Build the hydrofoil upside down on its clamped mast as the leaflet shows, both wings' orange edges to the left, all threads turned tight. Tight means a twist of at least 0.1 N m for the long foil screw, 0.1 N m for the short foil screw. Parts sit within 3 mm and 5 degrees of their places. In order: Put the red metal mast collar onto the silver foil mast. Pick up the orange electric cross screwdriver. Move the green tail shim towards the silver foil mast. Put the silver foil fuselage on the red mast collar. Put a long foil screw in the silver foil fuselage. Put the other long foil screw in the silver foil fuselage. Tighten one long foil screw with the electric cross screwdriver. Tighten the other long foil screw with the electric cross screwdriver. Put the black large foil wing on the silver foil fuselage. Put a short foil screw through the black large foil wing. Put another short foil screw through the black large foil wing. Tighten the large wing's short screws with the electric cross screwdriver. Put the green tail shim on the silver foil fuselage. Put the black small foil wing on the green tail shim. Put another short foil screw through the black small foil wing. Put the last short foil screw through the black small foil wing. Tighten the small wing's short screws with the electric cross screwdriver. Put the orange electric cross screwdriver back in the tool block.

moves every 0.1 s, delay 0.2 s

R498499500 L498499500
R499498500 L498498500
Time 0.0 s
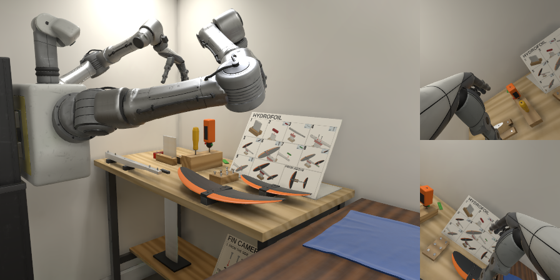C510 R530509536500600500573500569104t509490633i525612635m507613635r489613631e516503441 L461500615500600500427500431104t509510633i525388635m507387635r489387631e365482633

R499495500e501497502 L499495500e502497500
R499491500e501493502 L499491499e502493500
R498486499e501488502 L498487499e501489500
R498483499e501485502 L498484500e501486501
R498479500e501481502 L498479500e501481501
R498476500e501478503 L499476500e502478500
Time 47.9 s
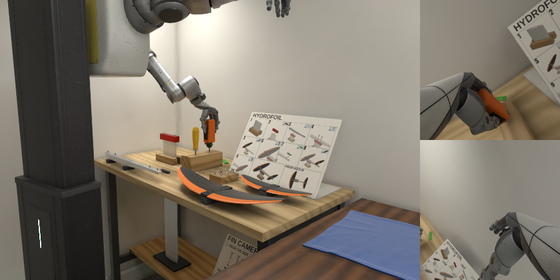C510 R558435572500600500556500583104t509490633i525612635m507613635r489606632e565428476 L498557627500600500426500432036t514477634i525425635m507424636r489429631e409455632

Rr502476453 Lt503463487
Rr501496477 Lt503463487
Rr501499493 Lt503463487
Rr500500495 Lt503463487
R494505502500499501500t501505501i500496501m500497500 L498493499t503463487e502493500
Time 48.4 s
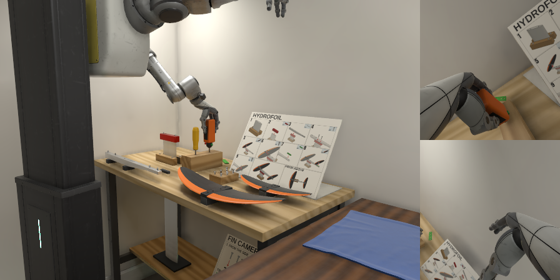C510 R558435572500600500556500583104t509490633i526612635m507613635r489543575e565428476 L498557627500600500426500432036t514477634i525425635m507424636r489429631e409455632

R488516506501498503500t501509501i500493501m500493500 L498481499t503463487e501483501
R479529511502495506500t502511500i500490500m500490500 L499469500t503463487e501473501
R471540515504493509500t502510500i500490499m500490500 L499461500t503463487
R466549518504492511500t502509500i500491499m500490500 L498459500t503463487
R464555520504492512500t502509500i500491500m500490500 L498460500t503463487
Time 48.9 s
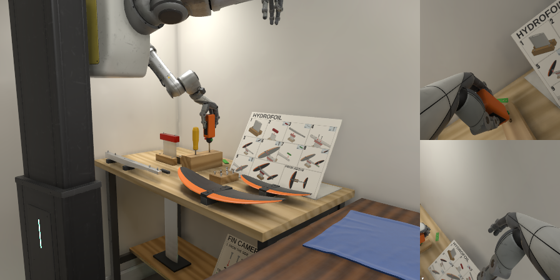C510 R551446577492600502551502586082t511502634i526600636m506602635r489543571e566434476 L498547627500600500427500432036t514477634i525425635m507424636r489429631e408446633

R464555522504492513500t502510500i500490500m500489500 L494456504502502498500t503463487e490469501
R463556522505492513500t502510500i500490500m500489500 L486449509505504495500t503463487e476467504
R463556522505492513500t501504500i500495500m500495500 L479441513508506493500t503463487e462466506
R462555521505491512500t500503500i500496500m500495500 L475436515510507492500t503463487e455466505
R462555521505491512500t500502500m500498500 L474434516510508491500t503463487e449468503
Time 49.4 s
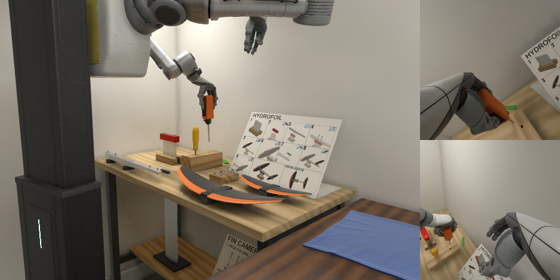C510 R533474588470595506537506593054t513516634i526586635m506586635r489543571e566454481 L494523631506600506424509436036t514477634i525425635m507424636r489429631e397430635

R463557522505492512500t501514498i499492499m500492498r500501498 L474434516510508491500t503463487e447471500
R464557522505492513500t500501500i500499500m500499500r500501500 L475436516510508491500t503463487e447476497
R464557522505492513500r500500501 L477439516509507491500t503463487e450478494
R464557522505492512500 L480448513508506493500t503463487i498520494e458482493
R463557522505492512500 L484461509506505495500t503463487e469487493
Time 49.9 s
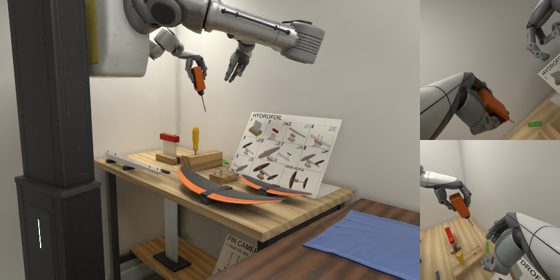C510 R514503599449586506521505598046t514520634i525582635m506583635r489544571e561479488 L483491639524595522419532450036t514477634i525425635m507424636r489429631e370415634

R465556521504492512500i500501500 L490476505504503497500t503463487
R467553520504493511500 L496488502t503463487
R472545518504494509500 Lt503463487
R479535513503496507500 Lt503463487
R487520507503498504500 Lt503463487
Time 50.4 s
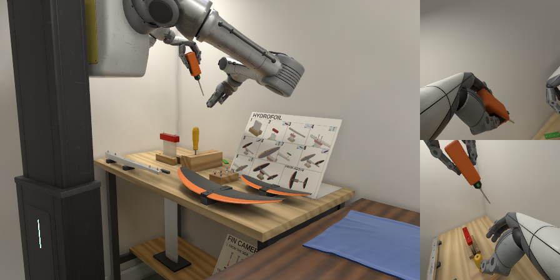C510 R496529610432574503506502600049t513518634i526584635m506583635r489543572e549500496 L479480643530592526419539456036t514477634i525425635m507424636r489429631e361411632

R494509501 Lt503463487
R498501499501500500500 Lt503463487m499515494
R500499498500500500500 L499498498t503463487
R500499499 Lt503463487
Lt503463487
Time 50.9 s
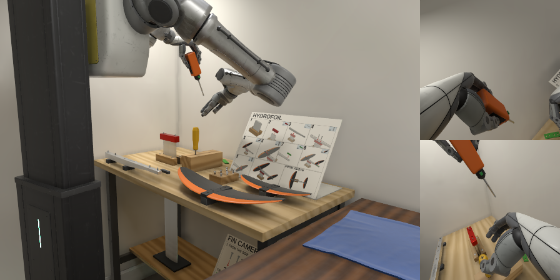C510 R492535612430571503504500600049t513518634i526584635m506583635r489543572e546504498 L479480642530592526419539456036t514477634i525425635m507424636r489429631e361411632

Lt503463487m500514495r500504499
Lt503463487
Lt503463487
R499498497 L500498497t503463487
Lt503463487r500504499
Lt503463487
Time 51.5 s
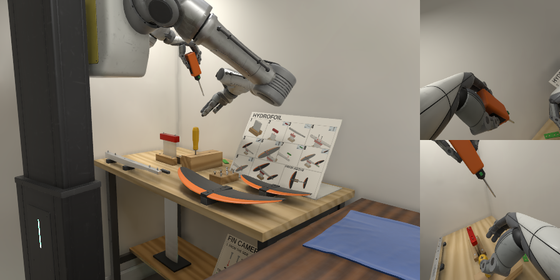C510 R492535612429571503504500600049t513518634i526584635m506583635r489543572e546504498 L479480643529592526419539456036t514477634i525425635m507424636r489430631e361411632

Lt503463488
Lt503463487
R498500499 Lt503463487
R493507500 Lt503463487
R487516502 Lt503463487
R482526504 Lt503463487
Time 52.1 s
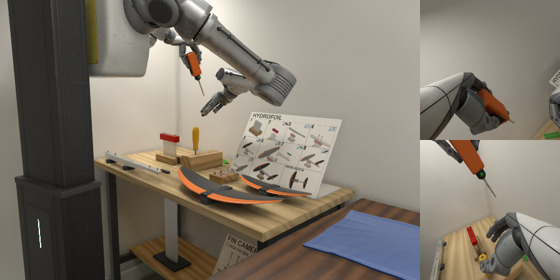C510 R492535612429571503504500600049t513518634i526584635m506583635r489543572e546504498 L479480642529592526419539456036t514477634i525425635m507424636r488430631e361411632

R480531504 Lt503463487
R485533503 Lt503463487
R491531501 Lt503463487
R496527500 Lt503463487
R499523498 Lt503463487
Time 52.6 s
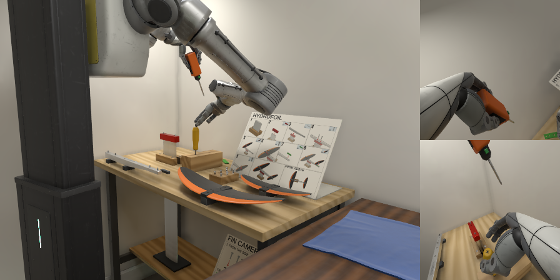C510 R484549614429571503504500600049t513518634i526584635m506583635r489543572e539512500 L479480642529592526419539456036t514477634i525425635m507424636r488430631e361411632

R500519498 Lt503463487
R500517498 Lt503463487m499515494
R499510499 Lt503463487
Lt503463487
Lt503463487
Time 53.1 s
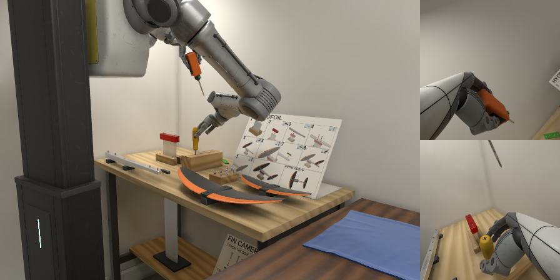C510 R484561614429571503504500600049t513518634i526584635m506583635r489543572e536516500 L479480642529592526419539456036t514477634i525425635m507425636r488430631e361411632

Lt503463487
Rt500502500i500499500m500498500 Lt503463487
Rt501505500i500495500m500495500 Lt503463487
R500499499 Lt503463487
Rt501504500i500495500m500495500 Lt503463487
Rt501504500i500496500m500495500 Lt502463487
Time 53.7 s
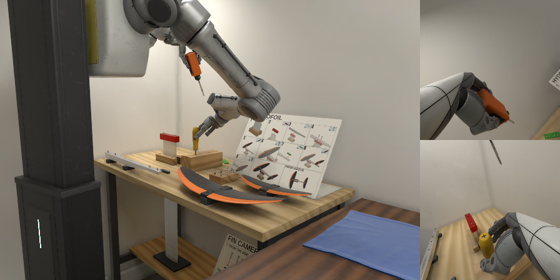C510 R484561614429571503504500600041t514522634i526580635m506579635r489543572e535516500 L479480642529592526419539456036t514477634i525425635m507425636r488430631e361411632

Ri500496500m500495500 Lt502463487
Rt501504500i500496500m500495500 Lt502463487
Rt501504500i500496500m500495500 Lt502463487
Ri500496500m500495500 Lt502463487
Rt501504500i500496500m500495500 Lt502463487
